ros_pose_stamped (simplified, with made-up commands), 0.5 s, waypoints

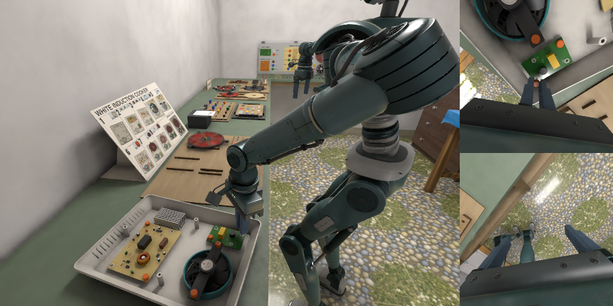R 378 -282 982, 0 0 -100, 0 -100 0, 110. L 136 502 830, 1 0 -100, 92 -40 1, 12. Base. Camera -131 849 1275, 58 -66 -47, -75 -66 -1
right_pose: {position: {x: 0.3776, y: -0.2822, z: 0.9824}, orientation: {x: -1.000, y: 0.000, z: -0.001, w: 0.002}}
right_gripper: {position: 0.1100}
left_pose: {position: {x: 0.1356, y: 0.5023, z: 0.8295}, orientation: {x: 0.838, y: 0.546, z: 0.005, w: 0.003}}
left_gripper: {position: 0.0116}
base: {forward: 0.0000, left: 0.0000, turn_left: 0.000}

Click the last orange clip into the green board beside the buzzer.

right_pose: {position: {x: 0.3777, y: -0.2821, z: 0.9824}, orientation: {x: -1.000, y: 0.000, z: -0.001, w: 0.002}}
left_pose: {position: {x: 0.1359, y: 0.5019, z: 0.8137}, orientation: {x: 0.838, y: 0.546, z: 0.004, w: 0.003}}
left_gripper: {position: 0.0074}
